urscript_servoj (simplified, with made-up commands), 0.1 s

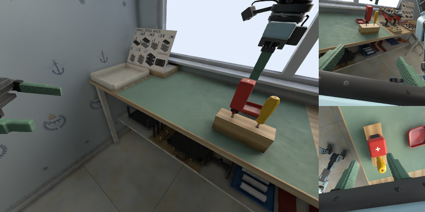R joints 7 135 41 85 -53 93 -13, 524 -374 267, 5 -1 -100, 59 -81 3, 61. L joints 86 39 -12 107 -63 83 -31, 495 168 250, 1 -96 -26, -100 -1 1, 110. Torso joints 262. Base. Camera 242 -19 398, 79 -18 -59, -22 -98 0
right: servoj([0.1286, 2.3549, 0.7113, 1.4873, -0.9295, 1.6269, -0.2227])
right: rq_move(114)
left: servoj([1.5035, 0.6777, -0.2108, 1.8634, -1.0983, 1.4474, -0.5442])
left: rq_move(0)
set_torso([0.262])
set_base([0.000, 0.000, 0.0000])

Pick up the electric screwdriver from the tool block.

right: servoj([0.0548, 2.3915, 0.7065, 1.3861, -0.9149, 1.6379, -0.2783])
left: servoj([1.5026, 0.6783, -0.2095, 1.8649, -1.0971, 1.4471, -0.5438])
set_base([0.000, 0.000, 0.0001])
